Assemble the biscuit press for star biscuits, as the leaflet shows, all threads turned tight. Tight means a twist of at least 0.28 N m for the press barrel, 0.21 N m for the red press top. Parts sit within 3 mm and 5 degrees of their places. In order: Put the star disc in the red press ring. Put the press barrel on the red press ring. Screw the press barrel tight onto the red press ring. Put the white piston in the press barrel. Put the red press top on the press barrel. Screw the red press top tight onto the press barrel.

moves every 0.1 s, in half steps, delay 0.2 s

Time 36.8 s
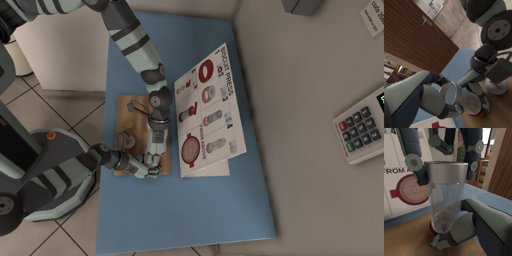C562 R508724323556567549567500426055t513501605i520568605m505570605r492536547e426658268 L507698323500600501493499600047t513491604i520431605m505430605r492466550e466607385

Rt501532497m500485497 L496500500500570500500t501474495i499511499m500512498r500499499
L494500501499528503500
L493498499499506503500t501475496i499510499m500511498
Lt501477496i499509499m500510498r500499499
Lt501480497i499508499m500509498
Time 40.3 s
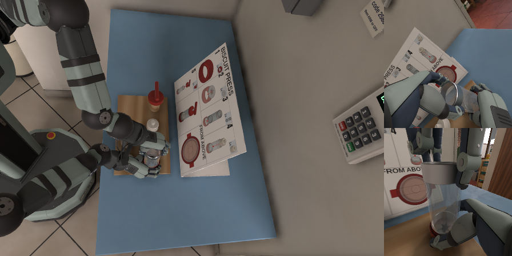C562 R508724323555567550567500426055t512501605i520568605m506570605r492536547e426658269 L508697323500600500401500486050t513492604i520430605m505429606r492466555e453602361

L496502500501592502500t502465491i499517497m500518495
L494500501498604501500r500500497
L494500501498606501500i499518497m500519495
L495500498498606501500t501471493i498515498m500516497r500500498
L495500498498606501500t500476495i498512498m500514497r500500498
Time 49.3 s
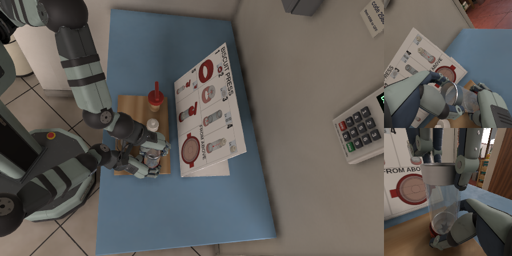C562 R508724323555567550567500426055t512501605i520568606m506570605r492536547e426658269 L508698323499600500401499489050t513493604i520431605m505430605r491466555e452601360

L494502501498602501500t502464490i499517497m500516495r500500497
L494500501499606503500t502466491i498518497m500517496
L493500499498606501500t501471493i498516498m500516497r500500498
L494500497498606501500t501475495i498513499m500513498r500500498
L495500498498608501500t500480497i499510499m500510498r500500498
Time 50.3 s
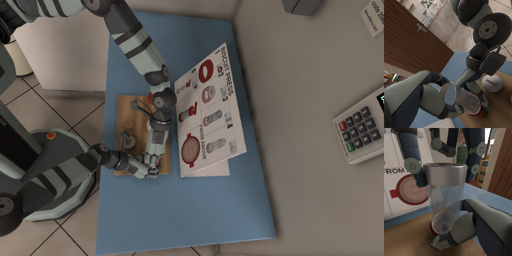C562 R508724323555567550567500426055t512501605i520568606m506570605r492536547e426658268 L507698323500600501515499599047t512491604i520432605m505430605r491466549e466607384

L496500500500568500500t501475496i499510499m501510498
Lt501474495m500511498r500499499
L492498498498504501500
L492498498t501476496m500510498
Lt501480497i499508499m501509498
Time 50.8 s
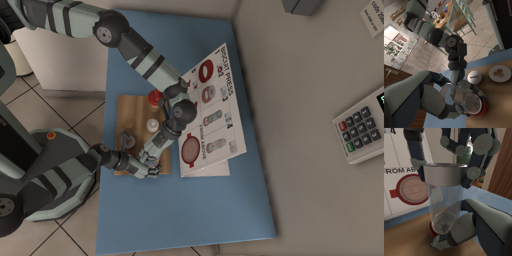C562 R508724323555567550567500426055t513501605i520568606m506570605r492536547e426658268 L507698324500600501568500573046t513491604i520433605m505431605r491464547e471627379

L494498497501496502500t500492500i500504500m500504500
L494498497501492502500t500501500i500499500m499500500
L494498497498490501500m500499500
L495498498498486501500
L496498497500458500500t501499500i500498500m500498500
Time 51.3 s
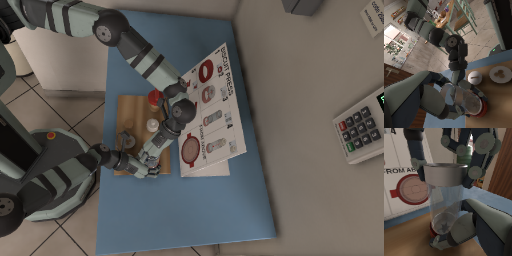C562 R508724323555567550567500426055t512501605i520568606m506570605r492536547e426658268 L506698324500600501567500574048t513493605i520432605m504431606r491464547e471626379

L496498497500422500500t501500500i500497500m500497500e487424521
Rt504532497i498483497 L496498500500404500500t502503500i500493500m500494500r500501502
L498498501500400500500t501504500i500493500r500501504
L499498498500400500500t501504500r500502505
L500500500502400499500t500502500r500501505e474454498
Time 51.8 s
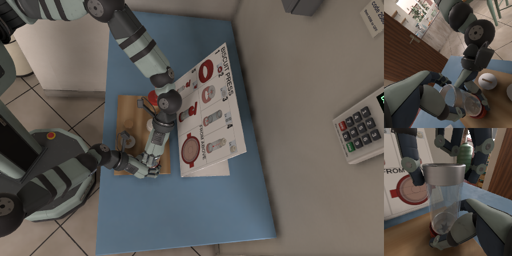C562 R508724323555567550567500426055t513501605i520568606m506570605r492537547e426658268 L506698323499600500513500599057t513496604i520427605m505426606r491465548e468611383

L500500500502402499500t500499500r500501504
L503498501502404499500t500499500m501499500r500500503
L503498501502402499500
L501500502501402497500
L501500502501402497500
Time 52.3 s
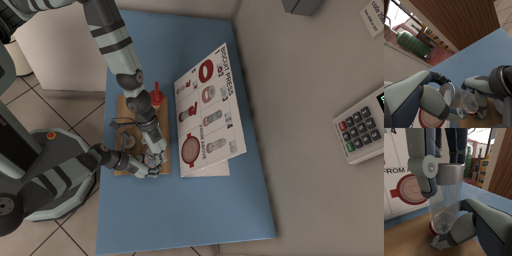C562 R508724323555567550567500426055t513501605i520568606m506570605r492537547e426658268 L507698323499600500428499569062t513498604i520424605m505424605r491466554e460598381

L503500501502402499500
L502498499502400499500
L500498500501404497500
L497500499499434498500
L496500500500474500500
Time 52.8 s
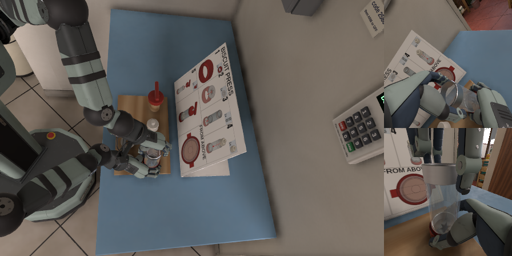C562 R508724323555567550567500426055t513501605i520568606m506570605r492537547e426658268 L508698323499600500400499493062t513498604i520424605m506423605r491466555e452601361

Rt501532497
hold
Lt500498500i500502500m500501500
L502500499t500494500i500505500m500504500
L503498498500502500500t500491500i500508500m500508500
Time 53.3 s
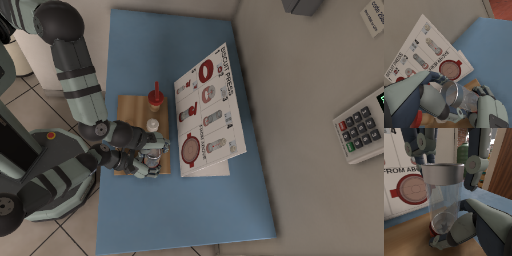C562 R508724323555567550567500426055t513501605i520568606m506570605r492537547e426658268 L507698323500600500407500464062t513498604i520424605m506423605r491466555e451605355

L502498499t499489500i500510500m500510500
L500498500500504500500t499495500i500505500
L498500501500508500500t500497500i499501500m500501499
L497500502500514500500t501482498i499507499m500507498r500500499
L497500502500542500500t502469493i499514498m499513496r500500498
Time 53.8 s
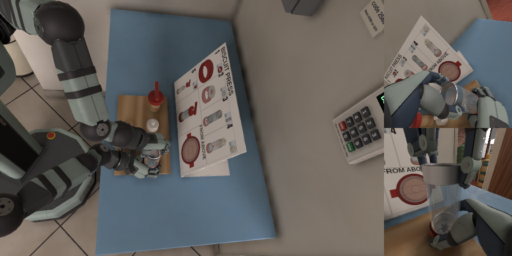C562 R508724323555567550567500426055t513501605i520568606m506570605r492537547e426658268 L508698323500600500406500466049t513493604i520431605m506430606r491466555e451606355

L496502500499578503500t502463490i499518497m499517496
L492502502499596503500r500500498
L490500503498594501500t502464489i498519496m500519495r500500498
L494500501497564499500r500500498
L496500500500526500500r500500498
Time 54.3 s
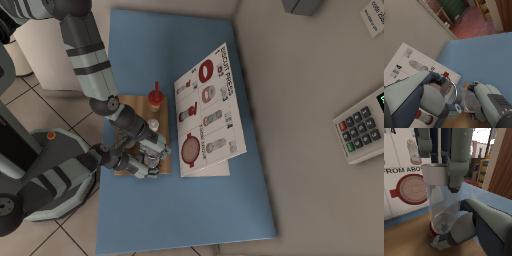C562 R508724323555567550567500426055t513501605i520568606m506570605r492537547e426658269 L507698323499600501403499525046t514489604i520432605m504430605r491466553e454598366

hold
Lt501465490i498519497r500499498
L497500499498502501500t501467491i498518497m501518496r500499498
L498500501498524501500
L496500500500552500500t501469491i498517497m500517496r500499498
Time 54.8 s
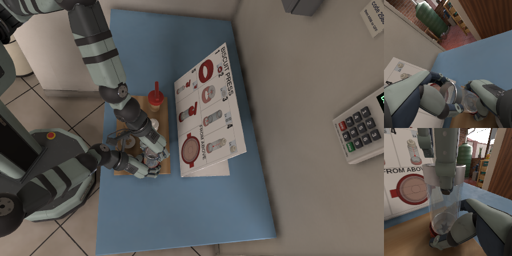C562 R508724323555567550567500426055t513501605i520568606m506570605r492537547e426658268 L507698323500600501410500544045t513489604i520432605m504430605r491466550e456597372

L494500501500568500500t501469492
L496500500498570501500t502470492
L497500499498548501500r500499499
hold
Lt502469492m501517496
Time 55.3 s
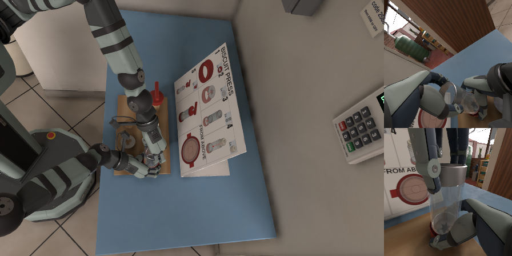C562 R508724323555567549567500426055t513501605i520568606m506570605r492537547e426658268 L507698323500600500442500582046t512489604i519432605m504430605r491464547e460598381

Rt501531497 L495500498500500500500
L497500499500502500500t501468491
L498500501500522500500
L496500500500548500500
L496500500500560500500
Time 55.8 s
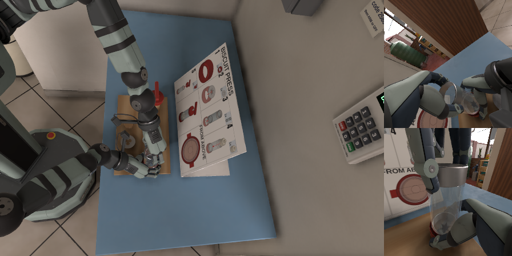C562 R508724323556567549567500425055t513501605i520568606m506570605r492537547e426658268 L507698323500600500448500585046t513490604i519432605m505430605r491463547e461599382

R498502501500498500500 L496500500500562500500
L497500502500542500500
L496500500498518501500
R499500503 Lt496467491
hold
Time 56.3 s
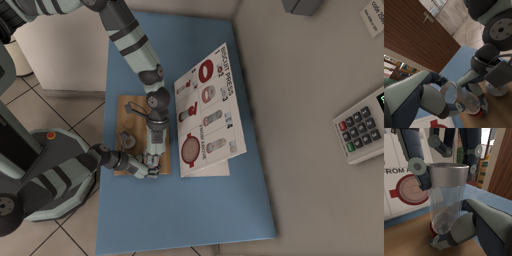C562 R508724323556567549567499425055t514501605i519567606m506570605r492537547e426658268 L507699323500600501490499599045t517490604i519432605m504431605r491463547e465604384

L496500500500504500500t494468491
Rt499532497i499484497 L495500498500538500500
L495500498500578500500
L497500502500566500500t493468491i500517497
L497500504500530500500
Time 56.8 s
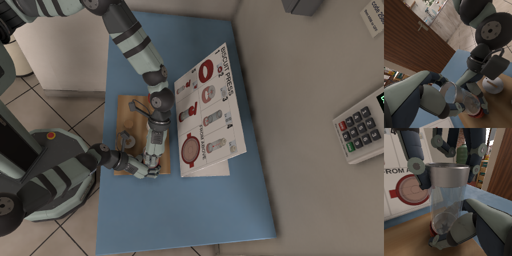C562 R508724323556567549566499425055t515501605i519567606m505570605r492537547e426658269 L506699323500600500510500600045t517490604i519432605m504431605r491463547e466607384

Rt496532497m500487498 Lt491470491i500513498
Lt490471492i500512498m502515496
Lt489472493m502514497
Lt492475494i500507499
Rt495531496i499483497m500486497 Lt495485498i500504500m500509499
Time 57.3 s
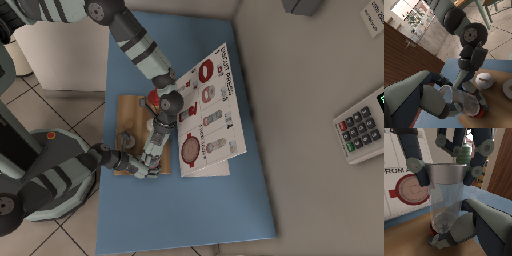C562 R508724323556567549566499425055t515502605i519568605m505570605r492537547e426658269 L506699323500600501531499595041t514488604i520437605m505431605r491463547e468612382

L499498498498498501500t500497500i500501500m500502500
L499498498498496501500t501500500i499499500m499500500
Rt494531496 L502498499499492498500t501500500m500499500
L502498499499488498500t499500500i500498500
L499500498500484500500t499500500m500499500
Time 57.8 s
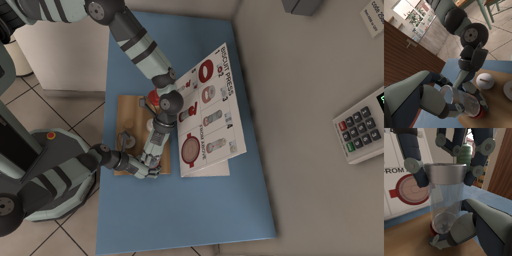C562 R508724323555567549567500425055t514502605i519568605m506570605r492537547e426658268 L506699323499600500528500596044t515490604i520436605m505430606r491463547e468612383

L497500499500472500500t498503500i500495500m500496500
L497498499500450500500t497507499i500490500m500493500r500502503
L499498498500434500500t497509499i500489500m500491499r500501504e484464509
L499498498500426500500t497508499i500493500m500494499r500500505
L500500500502426499500t499503500m500498500r500501505
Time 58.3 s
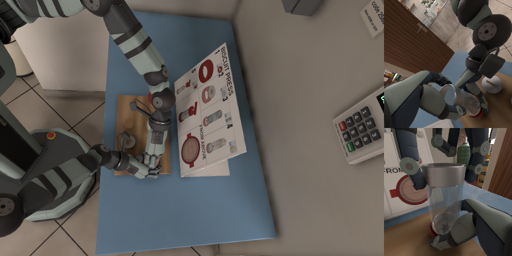C562 R508724323555567550567500426055t512501605i520567605m506570605r492537547e426658268 L506699323499600500497500600057t514496604i520428605m505425606r491465548e466607384

L500500500502428499500t500499500m500501500
L500498500499440498500t500497501m501502500r500501503
L498498501499468498500r500501502
hold
Lm500501500
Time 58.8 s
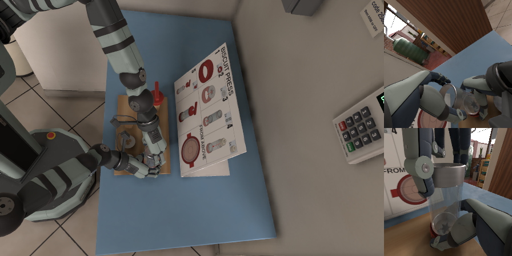C562 R508724323555567550567500426055t511501605i520567605m506570605r492537547e426658269 L507699323500600500442500581064t512500604i520424605m505422605r491466554e461598382

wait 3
L497500499
Rt500532497i499485498 L496500497
L496498497500498500500
L497498499
hold
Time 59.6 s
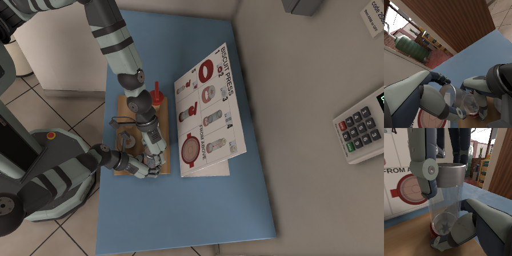C562 R508724323555567550567500426055t511501605i520567606m506570605r492537547e426658269 L507699323500600500439500579062t512498605i520424605m506423605r491466555e460598381

Li500502500m500501500
L500498504t500496500i500505500m500505500
Rt502532497 L502496508t500493500i500509500m500508500
L501494506502502499500t500490500i500511500m500510500
Lt500489500i500505500m500505500
L498498501500506500500t500498500i500501500m500501500
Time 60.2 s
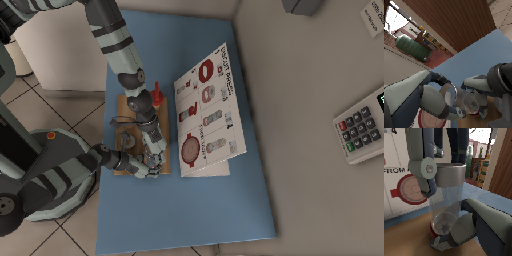C562 R508724323555567550567500426055t511501605i520567606m506570605r492537547e426658269 L507699323500600500438500579058t512497605i520427605m505426605r491466555e460598381

L498498501500510500500t501484498i499507499m500507498r500500498
L497498502500520500500t502471494i499515498m499514497
L496500500500530500500t502465491i498519497m499517496r500500497
L497500499500538500500m500517496
Rt502532497i498484497m498486497 L497500502500544500500t499465490i498521496m501519495r500500498
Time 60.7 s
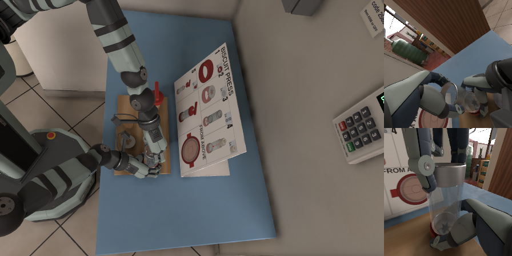C562 R508724323555567550567500426055t512501605i520567606m506570605r492537547e426658269 L507698324500600501446499584047t514490605i520432605m505430605r491466554e461598382

L497500502500532500500t496465490r500500498
Lt493465490r500500498
L496500500t491465490i500522496r500500498
hold
L496500500500504500500t490465490i500521496r500499498
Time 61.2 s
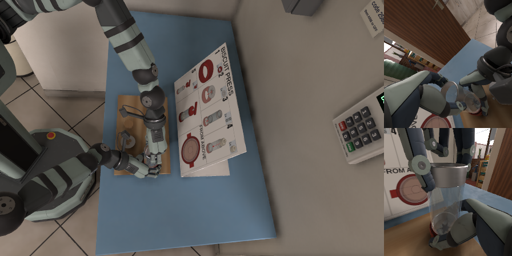C562 R508724323556567549566499425055t514501605i520567606m505569605r492537547e427658269 L507698324500600501470499595045t520490605i519432605m504432605r491466551e463601384

R497500499 L496500500500516500500t489466490i499520496m501517496
L498500501500528500500
Rt497532497i499485498m500487499 L498500501498524501500t488468491i499519497m501516496r500499499
Lt488468491r500499499
L496500500500506500500t487468491
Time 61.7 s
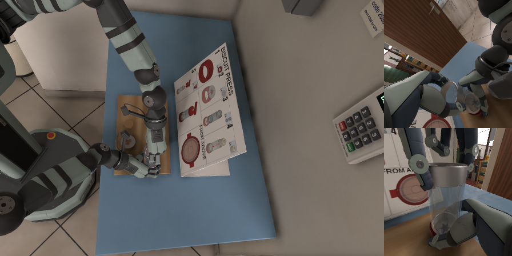C562 R508724323556567549566499425054t516501605i520567606m505569605r492537546e427658269 L507698324500600501479499598045t518490605i520432605m504432605r491465548e464603384

Rt494532496i499485497 Lt487469491r500499499
Rt496527498i499487498m500488498 Lt491472493i499516497m502514496
Rt497511501i500494500m500495500 Lt495489499i500507500m501506499
R500496500t500499500i500501500m499500500 L498498501t501500500i500499500m500500501r500501501
Rm500501500 Lm500499500
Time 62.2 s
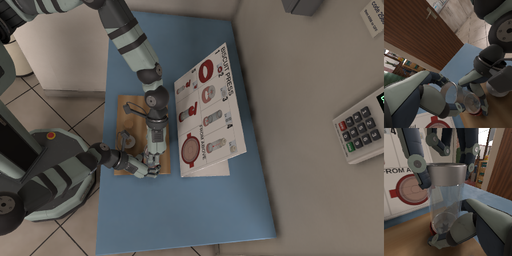C562 R508724323557567548566498425055t517501605i520567606m505569605r492537546e427659269 L507698324500600500483499598045t517490605i520432606m504432605r491464547e465603385

Ri500501500m500501500 Lt499500500i500499500
Rt500501500i500501500m500501500 L497496499t499500500i500499500m500499500
R497496499t500499500i500503500m500503500 L497492499t499502500i500498500m500498500
Rt499496500i500506500m500507500r500499501 L497474499t498506500i500495500m500494500r500500501
R496494500502500499500t497495500i500508500m500509500r500499504 L497452502t496508499i500493499m501491499r500501504
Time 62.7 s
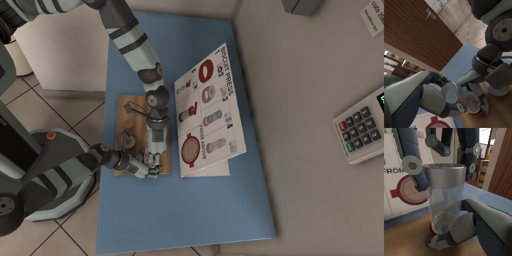C562 R508724323555567550567500426060t517498605i520569606m505571605r492537547e426658269 L507698324500600501484499599050t518492605i520430606m504429606r491465548e465603385

R496484500506500494500t497497500i500508500m500506500r500499504 L497446523500506504500t496505500i500495500m501495500r500501505
R496472500511500487500t497500500r500499505 L499454548501514513500t496501500i500499500m501499500r500501505
R496466500515500482500t498502500r500499504 L503478579502522524500m501502500r500500504
R497462502519500480500t499503500r500499504 L504504603502530533500t499498500
R497460502520500478500t499503500 L505538605502534536500
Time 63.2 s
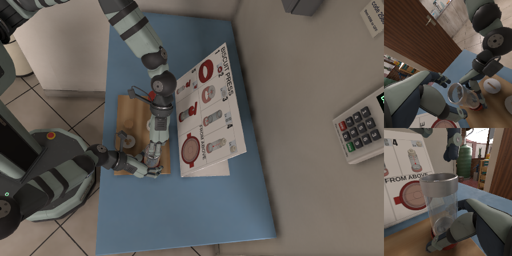C562 R508719323559560554567500426073t514494605i520579606m505580605r492535552e426657267 L507687331493600501492499600063t514499605i520424606m505423605r491466553e463598390

R496460500520500478500 L507564595503534537500
R495464498519500480500t500502500 L503574576503532535500
R495472498516500484500 L500572562502528529500t499500500
R497482499509500491500 L497560540501518518500
R496492500 L496550521
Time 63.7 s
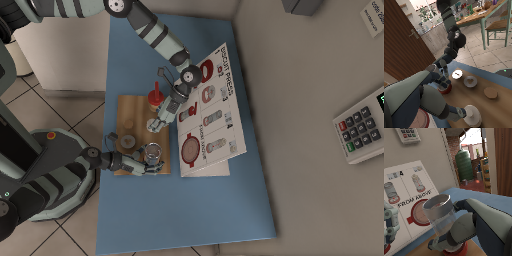C562 R507709324569538562567500426069t513498605i520579606m505580605r492534555e426653264 L508701357462592510522499597060t513497605i520425606m505424605r491466555e473622402

R496496500501500497500 L494528506
L495510498502500499500
hold
hold
hold
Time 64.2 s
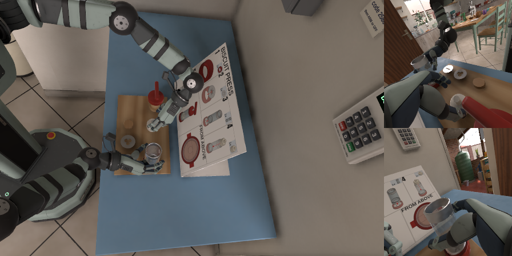C562 R507707324570534563567500426068t513499605i520579606m505580605r492534555e426652265 L508710361458590512528500596060t512497605i520425606m505424605r491466555e475638402

hold
hold
L495496498
hold
L495496498
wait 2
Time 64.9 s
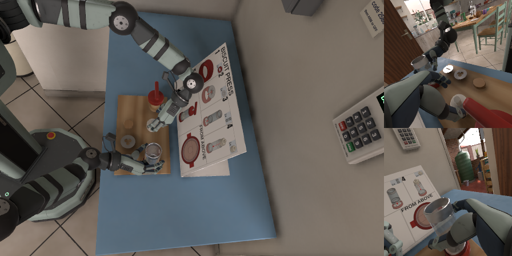C562 R507707324570534563567500426068t513499605i520579606m505580605r492534555e426652265 L508710361458590512528500596060t512497605i520425606m505424605r491466555e475637401

R493498495i500501500m500499500 L492510502t500499500m500501500
R489498492t500503500i500498500m500495500 L489522504t500496500i500503500m500505500
R490498494498500501500t500507499i500494499m500492500 L490528503t500492500i500507500m500508500
Rt500510499i500490499m500490500 L496524500t500490500i500510500m500510500
Rt500511500i500490500m500489500 L496514500t500489500i500511500m500511500
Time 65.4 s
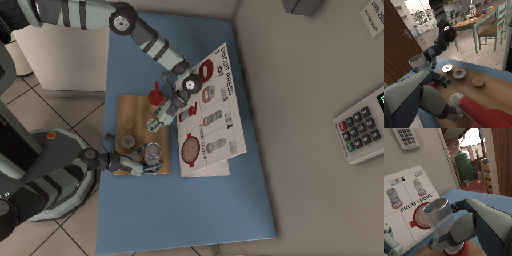C562 R507707324570534563567500426068t513499605i520580606m505579605r492534555e426652264 L507712361458590513527500596060t512497605i520425606m505424605r491466555e475638401

Rt500511500i500490500m500493500 Lt500497500i500501500m500502500
Rt500501500i500499500m500499500 Lt501486498i499506499m500507498r500500499
R497498499t501514499i499495500m500495499r500500499 Lt500501500i500503500m500502500r501500500
R497500499t502528495i499488499m500488497r500500497 Lt500498500i500504500m500503500
R497502499t503538490i499482497m500483495 Lt500492498i500505499m500504499
